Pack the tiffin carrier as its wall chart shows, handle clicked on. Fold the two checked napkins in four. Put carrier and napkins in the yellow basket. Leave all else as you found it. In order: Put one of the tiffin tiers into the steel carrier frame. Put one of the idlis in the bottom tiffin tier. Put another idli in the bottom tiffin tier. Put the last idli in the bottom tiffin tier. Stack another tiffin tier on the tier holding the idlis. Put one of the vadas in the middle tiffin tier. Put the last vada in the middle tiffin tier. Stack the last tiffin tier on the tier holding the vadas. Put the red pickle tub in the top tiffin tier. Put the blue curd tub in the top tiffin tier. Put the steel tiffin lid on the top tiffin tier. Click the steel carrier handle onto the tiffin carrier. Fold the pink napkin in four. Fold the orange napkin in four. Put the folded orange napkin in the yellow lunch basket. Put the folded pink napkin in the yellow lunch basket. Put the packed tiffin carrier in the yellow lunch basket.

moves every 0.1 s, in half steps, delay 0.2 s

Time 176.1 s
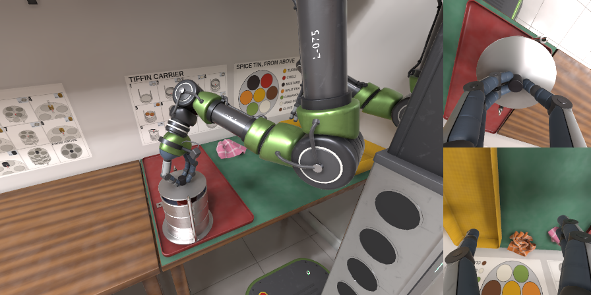C530 R589583466493598516417503445126t500425646i512574647m488574647e632553385 L468594370500600500433500426014t500516645i512485646m488485646e547549330

L501512498
hold
hold
hold
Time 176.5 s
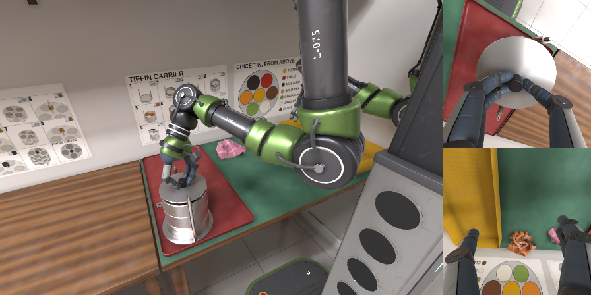C530 R589583466493598516417503445126t500425646i512574647m488574647e632553385 L468596370500600500433500426014t500516645i512485646m488485646e547549330

hold
L501500498
L501504498
L501508498
L501510498
L501512498
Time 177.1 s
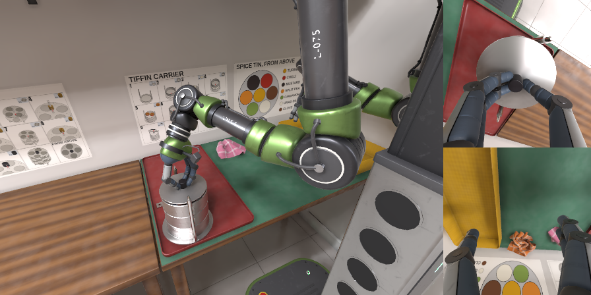C530 R589583466493598516417503445126t500425646i512574647m488574647e632553385 L468597370500600500433500426014t500516645i512485646m488485646e547549330

L501512498
L501510498
L501498498
hold
